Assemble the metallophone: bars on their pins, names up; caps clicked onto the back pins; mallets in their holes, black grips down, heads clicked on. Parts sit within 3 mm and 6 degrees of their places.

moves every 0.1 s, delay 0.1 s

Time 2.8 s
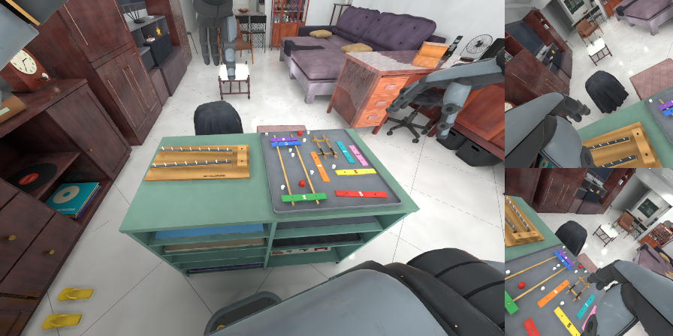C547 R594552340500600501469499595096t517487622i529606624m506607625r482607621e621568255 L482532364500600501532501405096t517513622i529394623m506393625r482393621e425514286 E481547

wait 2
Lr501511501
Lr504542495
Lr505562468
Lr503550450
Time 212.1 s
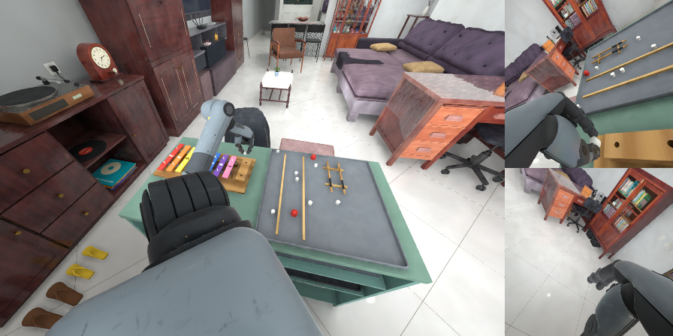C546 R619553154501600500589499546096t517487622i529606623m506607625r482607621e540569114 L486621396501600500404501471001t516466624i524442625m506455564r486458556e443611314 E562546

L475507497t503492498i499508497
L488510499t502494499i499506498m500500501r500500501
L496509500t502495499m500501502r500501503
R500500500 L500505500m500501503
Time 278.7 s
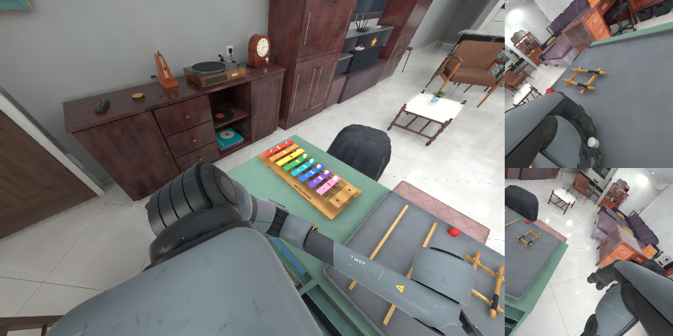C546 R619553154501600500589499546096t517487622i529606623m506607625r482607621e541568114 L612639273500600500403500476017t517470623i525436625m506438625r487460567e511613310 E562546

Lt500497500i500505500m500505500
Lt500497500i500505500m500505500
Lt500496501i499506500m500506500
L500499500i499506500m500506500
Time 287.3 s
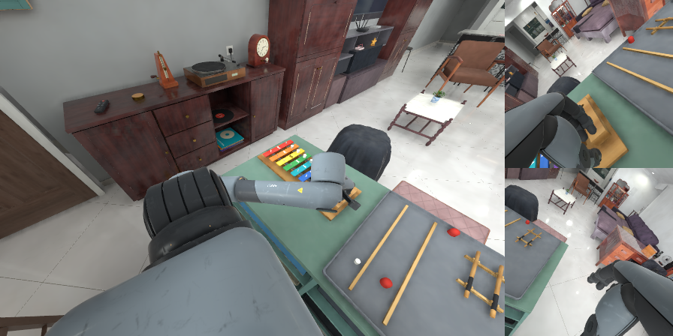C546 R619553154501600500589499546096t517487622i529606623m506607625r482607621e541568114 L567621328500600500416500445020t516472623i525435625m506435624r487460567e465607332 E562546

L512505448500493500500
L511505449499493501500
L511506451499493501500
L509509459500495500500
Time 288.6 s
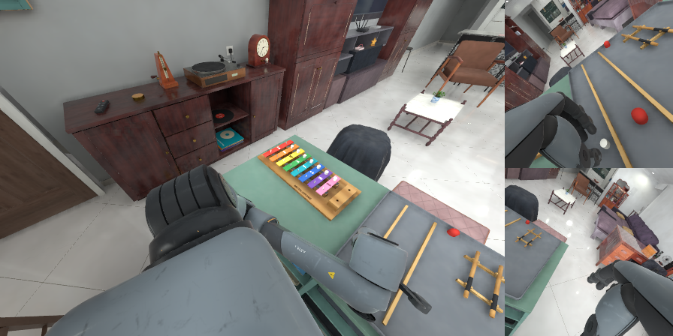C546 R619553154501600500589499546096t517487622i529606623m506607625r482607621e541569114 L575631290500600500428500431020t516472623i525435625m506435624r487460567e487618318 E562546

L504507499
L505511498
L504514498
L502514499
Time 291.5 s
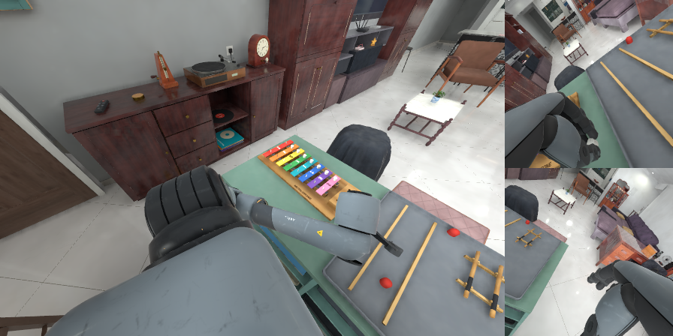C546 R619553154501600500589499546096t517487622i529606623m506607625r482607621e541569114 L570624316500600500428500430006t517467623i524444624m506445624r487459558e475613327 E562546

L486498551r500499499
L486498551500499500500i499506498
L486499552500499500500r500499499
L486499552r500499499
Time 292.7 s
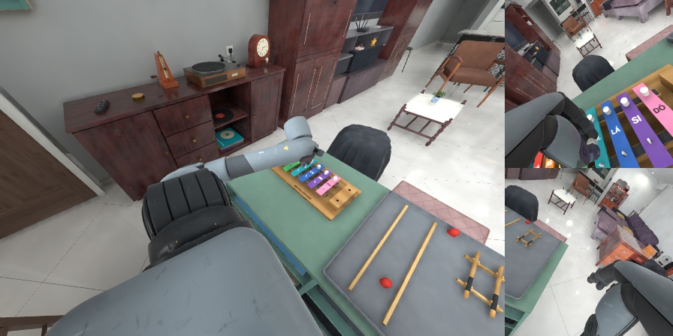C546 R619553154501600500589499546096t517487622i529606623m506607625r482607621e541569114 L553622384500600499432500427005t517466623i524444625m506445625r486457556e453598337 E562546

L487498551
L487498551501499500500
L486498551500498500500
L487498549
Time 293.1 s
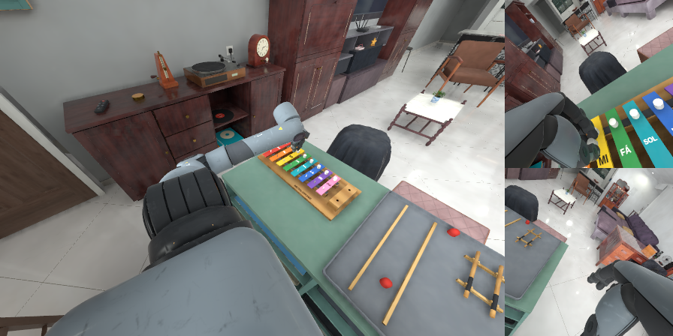C546 R619553154501600500589499546096t517487622i529606623m506607625r482607621e541569114 L548621404500600500433500426005t517466623i524444625m506445625r486457556e455595340 E562546

L488499545
L490503537501499500500
L492506527
L496509515
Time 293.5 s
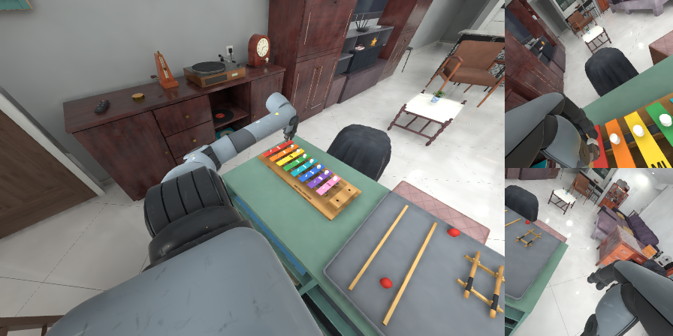C546 R619553154501600500589499546096t517487622i529606623m506607625r482607621e541569114 L543622422500600499434499425005t517466623i524444625m506445625r486457556e461591345 E562546

L498510506
L499507502t502492498i500505498
L500502500t502494498i500504498m500503498
hold
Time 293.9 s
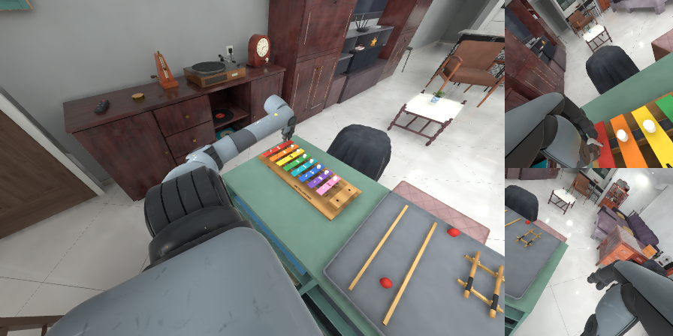C546 R619553154501600500589499546096t517487622i529606623m506607625r482607621e541569114 L542625425500600500434499425005t517466623i524443625m506445625r486457556e462591345 E562546

Li500504499m500503499
Lt500493498m500502499
L502502500
L504505499
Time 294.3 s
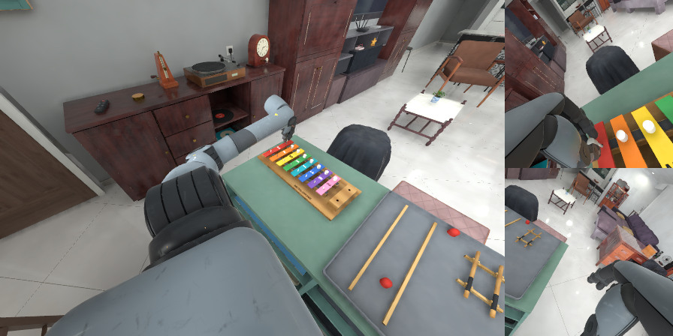C546 R619553154501600500589499546096t517487622i529606623m506607625r482607621e541569114 L542625425500600500434500425006t517466623i524443625m506445624r486457556e462591345 E562546

L503506499
L501505500
L499505500
L499505500
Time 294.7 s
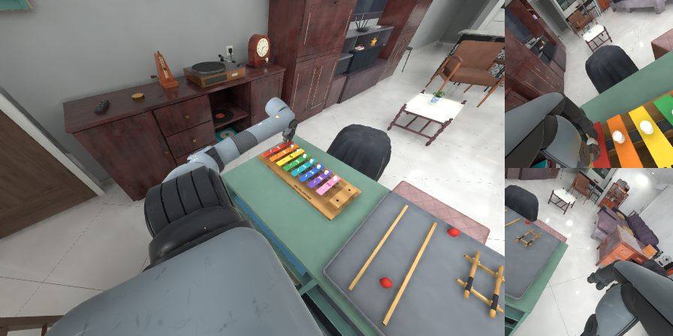C546 R619553154501600500589499546096t517487622i529606623m506607625r482607621e541569114 L543628425500600500434500425006t517466623i524443625m506445624r486457556e463592345 E562546

L500504500
hold
hold
hold
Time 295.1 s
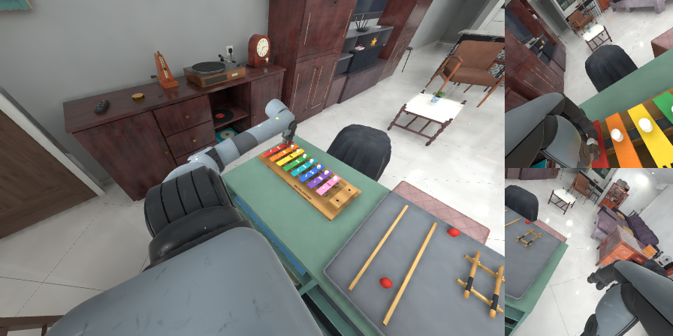C546 R619553154501600500589499546096t517487622i529606623m506607625r482607621e541569114 L543629425500600500434500425006t517466623i524443625m506445624r486457556e463592345 E562546

Lt500497499i500502499m500501499
L500499500t500501500i500501500m500501500
Li500499500m500499500
Lt500501500i500498500m500498500
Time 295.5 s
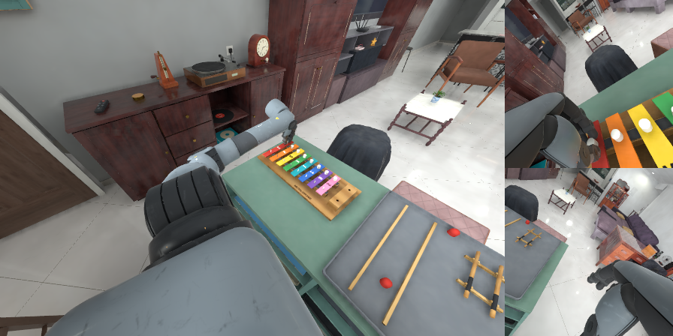C546 R619553154501600500589499546096t517487622i529606623m506607625r482607621e541569114 L543629425500600500434500425008t517468623i524443625m506444624r486457556e463592345 E562546

Lt500502500i500497500m500497500
Lt500503500i500497500m500497500
Lt500504500i501494500m500493500r500501504
Lt500502500m500493500r500501505
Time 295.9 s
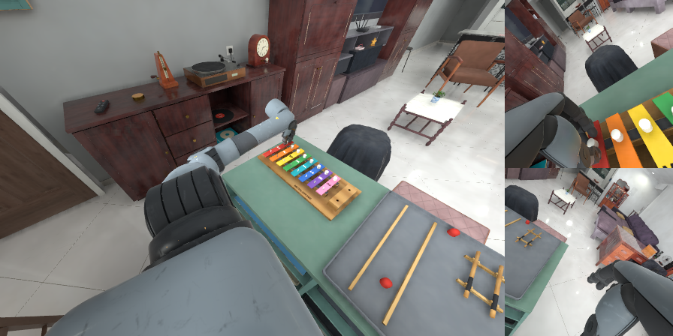C546 R619553154501600500589499546096t517487622i529606623m506607625r482607621e541569114 L543629425500600500434500425015t517471623i525438625m506440624r487458557e463592345 E562546

Lr500501505
Lr500501505
Lr500501505
L500501500
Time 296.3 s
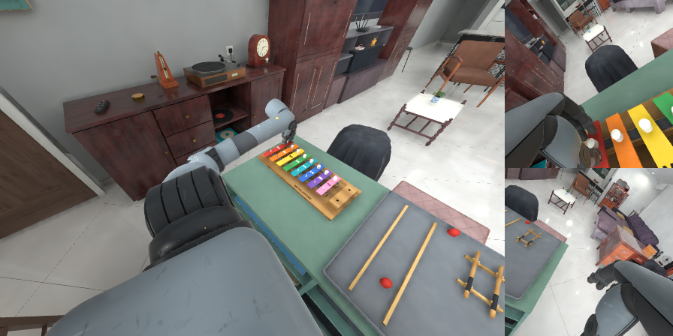C546 R619553154501600500589499546096t517487622i529606623m506607625r482607621e541569114 L543629425500600500434500425020t517472623i525435625m506435624r487459564e463592345 E562546

L500498500
L500492500r500500501
L500488500
L500488500
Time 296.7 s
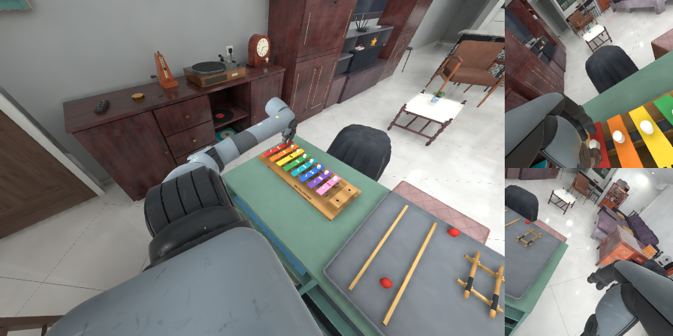C546 R619553154501600500589499546096t517487622i529606623m506607625r482607621e541569114 L543626425500600500434500425020t517472623i525435625m506435624r487460566e463591345 E562546

L500492500
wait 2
L500500500
hold
Lt500496500i499506499m500505500
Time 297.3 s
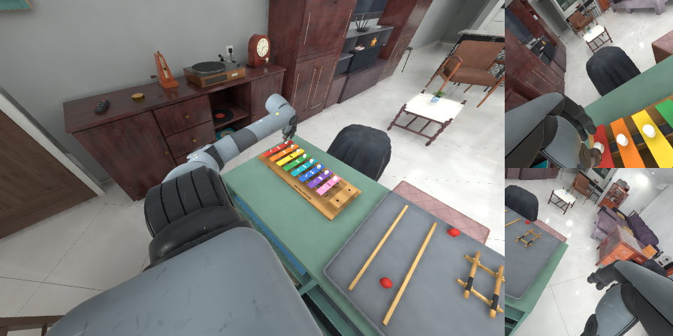C546 R619553154501600500589499546096t517487622i529606623m506607625r482607621e541569114 L543624425500600500434500425020t517472623i525435625m506435624r487460567e463591345 E562546

L499500500
Lt500496500i500505500m500505500
Lt500497500i500503500m500505500
Lt500497500i500504500m500505500
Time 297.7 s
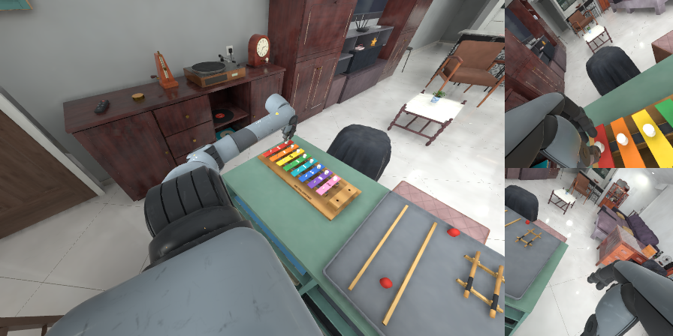C546 R619553154501600500589499546096t517487622i529606623m506607625r482607621e541569114 L543624425500600500434500425011t517468623i525441624m506440624r487460567e463591345 E562546

Lt500497500i500505500m500505500
Lt500496500m500505500
Li500505500m500505500
Lt500496500m500503500
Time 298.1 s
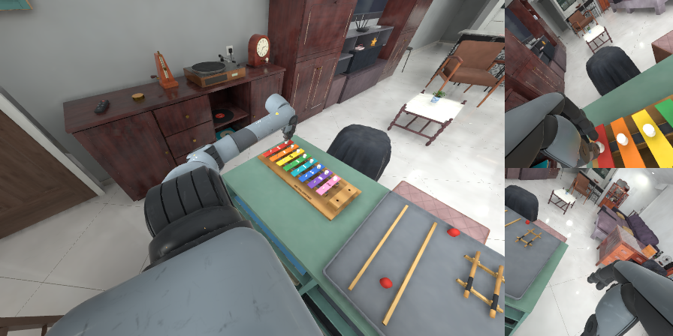C546 R619553154501600500589499546096t517487622i529606623m506607625r482607621e541569114 L543624425500600500434500425001t517464623i524446625m506447625r487460567e463591345 E562546

Lt500496500
Lt500496500
L500499499t500499500m500501500
L499499499t501489496i499507497m500506497r500500499
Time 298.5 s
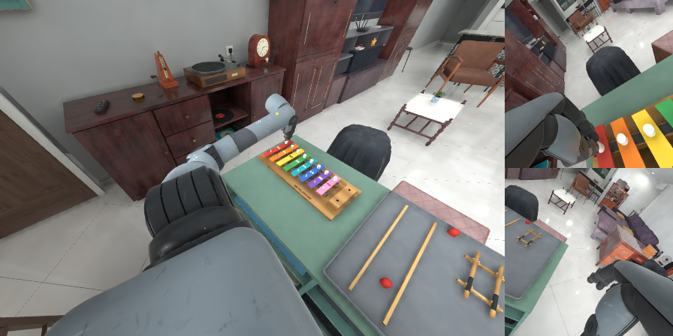C546 R619553154501600500589499546096t517487622i529606623m506607625r482607621e541569114 L543624425500600500434500425000t517461624i524448625m506449625r487460567e463591345 E562546

Lt503475488i499514494m500512493r500500497
Lt504470484i499517492m500514491
L500500500t503479491i499512495m500509495r500500497
Lt502488495i499508497m500504498r500500497
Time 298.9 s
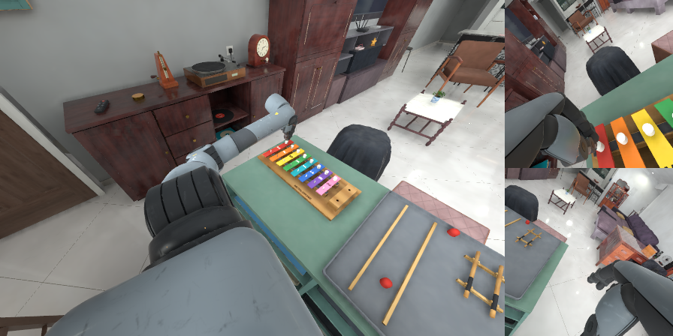C546 R619553154501600500589499546096t517487622i529606623m506607625r482607621e541569114 L543624425500600500434500425000t516456622i524449624m506452623r487460564e462591345 E562546

Lt501496498i500504499m500500499r500500497
Lt500502500i500501500m500498501r500500497
L500502500m500498501r500500497
L500506500r500499498
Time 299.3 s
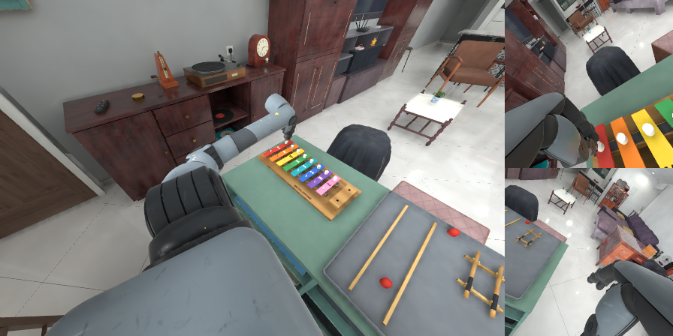C546 R619553154501600500589499546096t517487622i529606623m506607625r482607621e541569114 L543624425500600500434500425000t516459622i524448625m506451624r487459560e462591345 E562546

L500510500r500499500
L499512500499500501500r500499502
L499512499498500501500i500501499r500500502
L499516499497500502500t501491497i500506498m500504499
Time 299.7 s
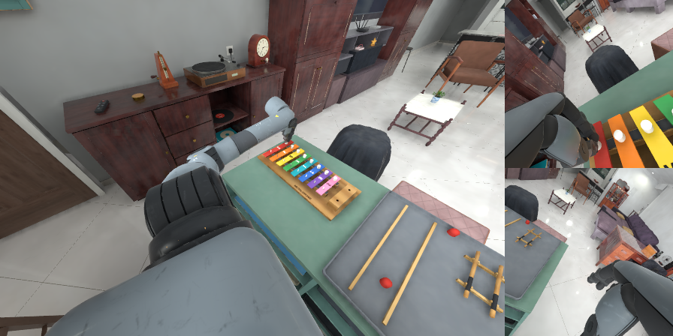C546 R619553154501600500589499546096t517487622i529606623m506607625r482607621e541569115 L543627425499600500434499425000t516460623i524448625m506450624r487458560e463591345 E562546

L499520499496500502500t501494498i500505498m500503499r500501501
L498524498496500503500t501496499i500504499r500501502
L498526497496500503500t501495499i500504499
Lr500500502
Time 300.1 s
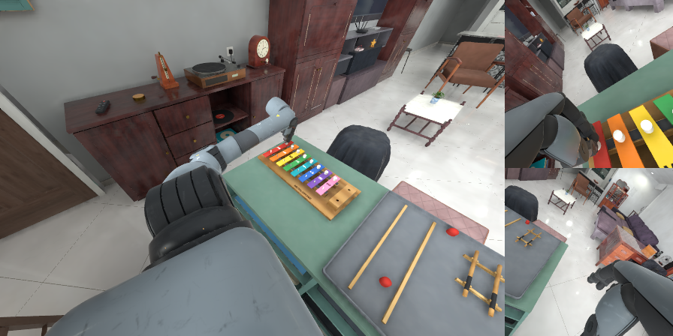C546 R619553154501600501589499546096t517487622i529606623m506607625r482607621e541569116 L543628426498600498434497425000t516460622i524449625m506451623r487460562e465591347 E562546

L497526497
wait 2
L497520498498500501500
L498512498499500500500
L498502498500500500500
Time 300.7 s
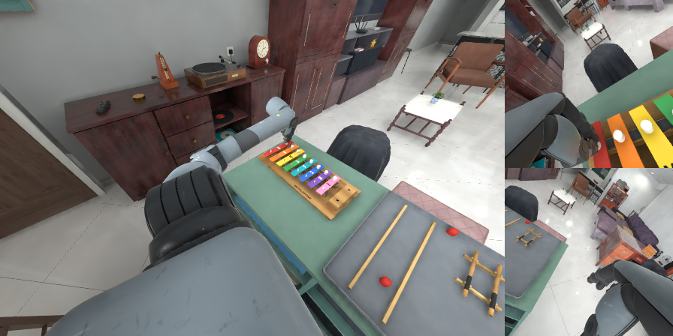C546 R619553154501600500589499546096t517487622i529606623m506607625r482607621e541569115 L543627426499600498434498425000t516460623i524449625m506451624r487459563e464591346 E562546

L500492497501500499500
L507488489500500500500
L514489480498500502500t501494499i500504498m500502499
L514497479497500503500t501493498i500504498m500502499
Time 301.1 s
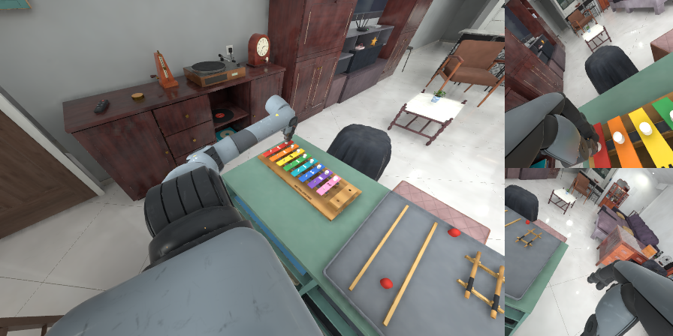C546 R619552154501600500589499546096t517487622i529606623m506607625r482607621e541568114 L545624421499600498434498425000t516460623i524449625m506451624r487459563e463591345 E562546

L511506485497500502500t501492497i500505497m500503498
L506511493497500501500t502491497r500500499
L501513498498500501500t502490497i499506498m500504498e501500500
L499513499498500502500t502490497i499507498m500504498
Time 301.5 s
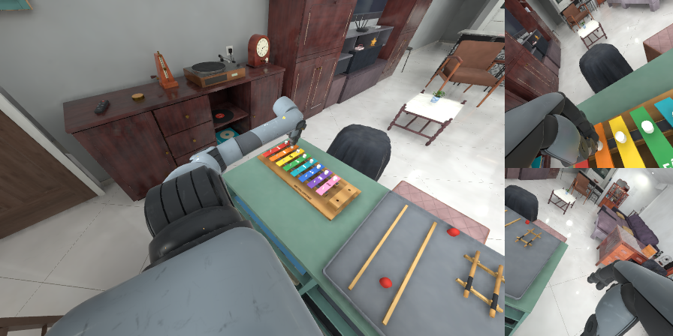C546 R619553154501600500589499546096t517487622i529606623m506607625r482607621e541569114 L548626416496600494434493425000t516458623i524449624m506451624r487459563e465592345 E562546

L499518498497500502500t502490496
L499523499496499503500t502489496i499509497m500506498
L498527499495500503500
L498528499t502488495i499510496m500506497r500500499
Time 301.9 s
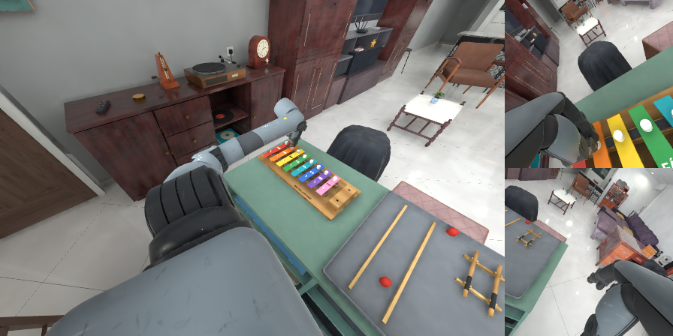C546 R619553154501600501589499546096t517487622i529606623m506607625r482607621e541569116 L549627417495600493435491425000t517457622i524448625m506451624r487459562e467592347 E562546

Lt502486495m500506497
hold
Lt502484494i499511496
L497526498t502483493m500507496
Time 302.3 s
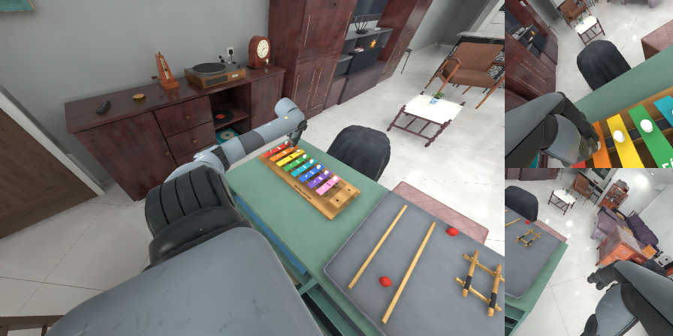C546 R619553154501600501589499546096t517487622i529606623m506607625r482607621e541569116 L549627418494599492434490425000t517458622i524449625m506453623r487459562e468591348 E562546

L497521498498500501500
L498513498500500500500
L498502499501500499500
L500492498501500499500
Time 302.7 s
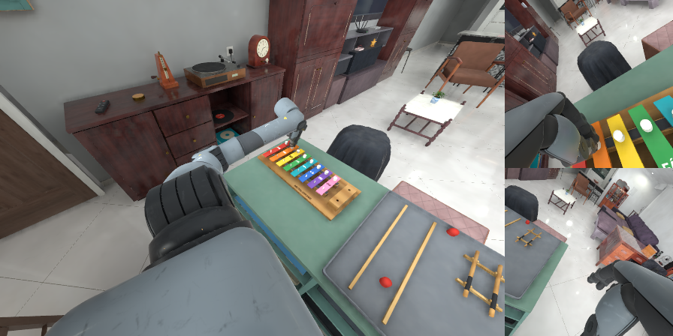C546 R619553154501600500589499546096t517487622i529606623m506607625r482607621e541569115 L549627416495600493434491425000t517458622i524450625m506452624r487459562e466591346 E562546

L507488489500500500500t503482493i499510495m500506496r500499499
L513490480498500502500m500506496
L514498480497500503500t504477489i499513493m500509494
L511505485497500502500t504476488i499514493r500500499
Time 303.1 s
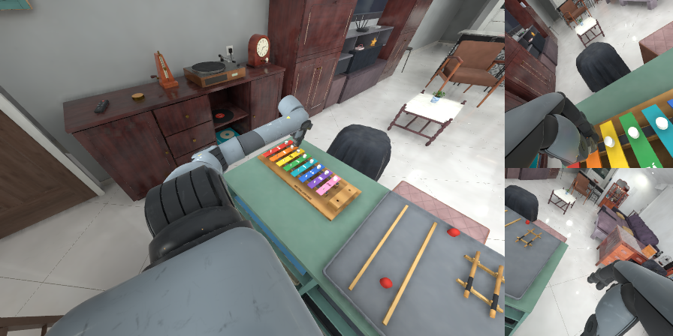C546 R619553154501600500589499546096t517487622i529606623m506607625r482607621e541569115 L553624410493599491435489425000t516457622i524449625m506452623r487458561e467592346 E562546

L506510492497500501500t504476488i499515493m500510494
L501513497498500501500t504475488m500510494r500500499
L499514500498500502500t504475487i499516492m500511493
L498519499497500503500t504477489i499515494m500510494r500499498
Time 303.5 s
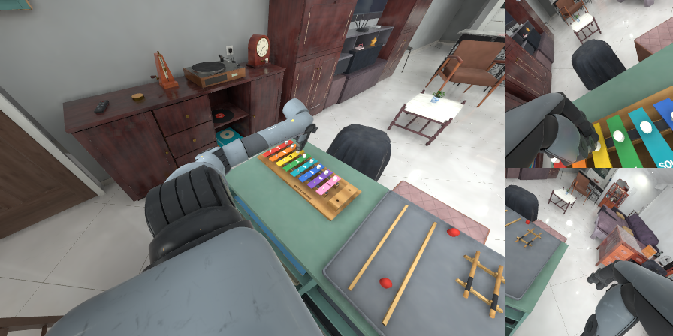C546 R619553154501600500589499546096t517487622i529606623m506607625r482607621e541569115 L555627407492599488435485426000t516456622i524448625m506453623r487458560e469593346 E562546

L498523499496500503500t503481492i499515495m500509496r500499497
L498527499496500503500t503486494i499512496m500507497r500500499
L497527499t502490497i499509497m500504499r500501501
Lt501495498i500505498m500501500r500501503
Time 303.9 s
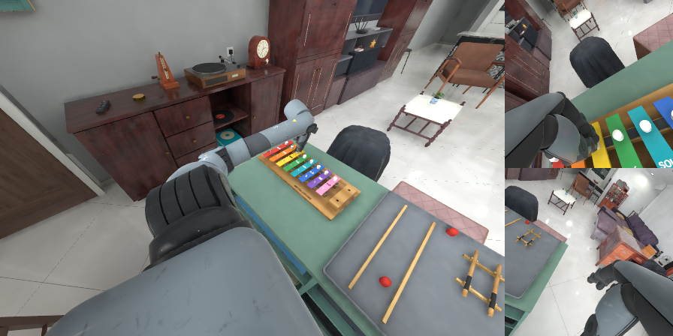C546 R619553154501600501589499546096t517487622i529606623m506607625r482607621e541569116 L555628409490599487435484426000t516458623i524450625m506454622r487458558e471592347 E562546

Lt501498499i500502499m500497501r500501504
Lt501497499i500501499r500501504
L496525498t501492498i500502498m500498501
L496519498498499501500t502491498i500503498
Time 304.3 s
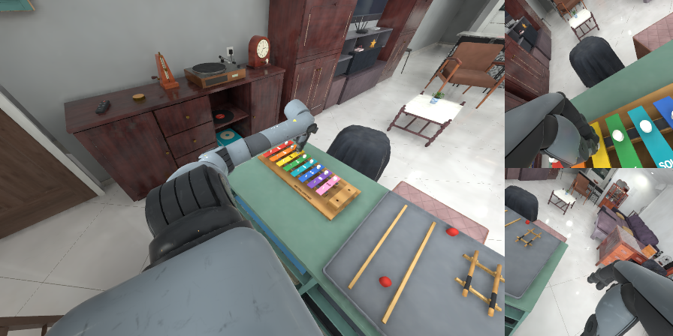C546 R619553154501600501589499546096t517487622i529606623m506607625r482607621e541569116 L555628409490599487435483426000t516459622i524451624m506455621r487460563e471592347 E562546

L497512499499500500500t502490497m500499501
L498501499501500499500t502490497i500504498
L499491498502500499500t502489497i500505498m500501500
L507488490500500500500r500500499
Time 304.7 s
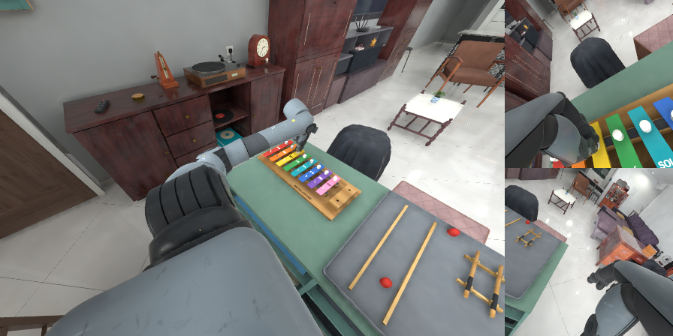C546 R619553154501600500589499546096t517487622i529606623m506607625r482607621e541569114 L554627407491599487435485425000t516459623i524450625m506452623r487460563e469592345 E562546

L514490482498500502500t502492497i500503498m500501499
L515498480497500503500t501495498i500502499m500499500r500499500
L512505485497500502500t501494498m500500499r500500501
L507510492498500501500t502488496i500505498m500503499
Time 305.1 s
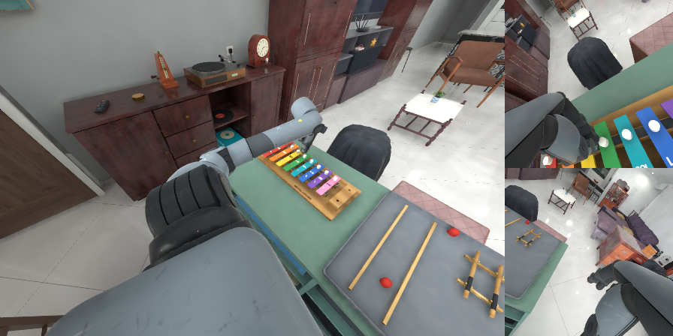C546 R619553154501600500589499546096t517487622i529606623m506607625r482607621e541569115 L559624400489598485436481426000t516459623i524450625m506451623r487459562e471592346 E562546

L501513498498500502500t502486495i500506497m500504498r500500499
L499514500498500502500
L499517499497500502500t503480491i499512495m500509496r500500497
L498522499496500503500t504479491r500499498
